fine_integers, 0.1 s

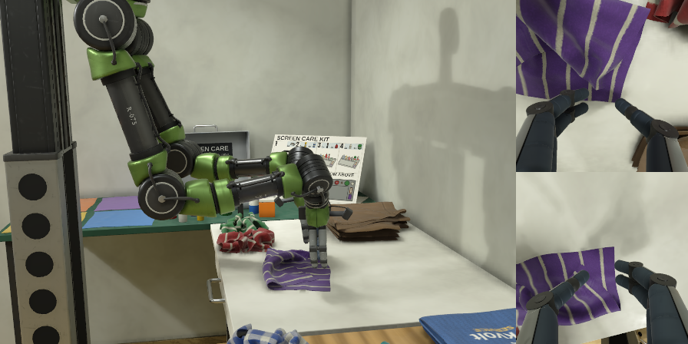R 552 -140 877, 5 0 -100, -29 -96 -2, 36, tips 0 -27 145, 12 26 147, -12 26 147. L 579 104 866, 13 0 -99, 12 99 1, 37, tips 0 27 145, 12 -27 146, -12 -27 146. Base. Camera 230 -1441 1326, 13 98 -17, 99 -13 -2
55200,-13982,87706,-30982,4532,-744,3599,0,-2693,14549,1152,2605,14658,-1151,2626,14663,57942,10426,86571,1841,30047,101,3685,0,2737,14522,1151,-2665,14624,-1151,-2653,14622,0,0,0

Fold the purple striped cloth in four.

55700,-13939,87026,-30968,4944,-547,3619,0,-2668,14562,1151,2625,14722,-1152,2561,14713,59911,10319,86692,2387,30168,207,3654,0,2784,14517,1151,-2633,14618,-1152,-2641,14628,4,8,-1
